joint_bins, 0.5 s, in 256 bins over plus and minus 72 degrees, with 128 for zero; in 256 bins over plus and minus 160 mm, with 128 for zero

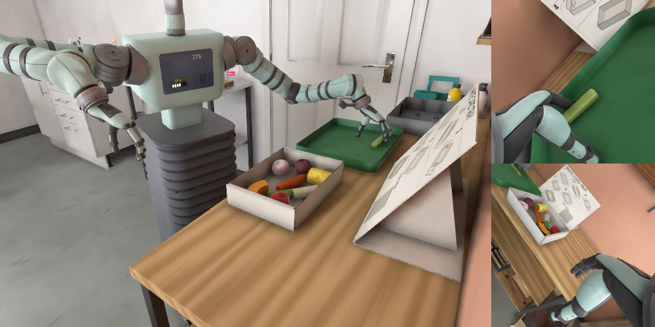R joints 58 104 -51 128 106 -52 30, 424 -300 1039, 0 0 -100, 87 50 0, 65, tips 13 0 105, 18 77 106, 4 78 105. L joints 11 48 15 97 62 -88 46, 473 520 879, 0 0 -100, -93 -37 0, 81, tips 12 9 104, 18 -89 104, 3 -89 105. Torso joints 257. Base. Camera 1101 -407 1315, -76 47 -45, 54 84 -4

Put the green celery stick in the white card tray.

128 128 128 128 128 128 128 208 128 128 128 128 128 128 128 128 128 133 128 126 122 127 130 126 206 128 119 129 128 138 129 128 138 128 128 128 128 128
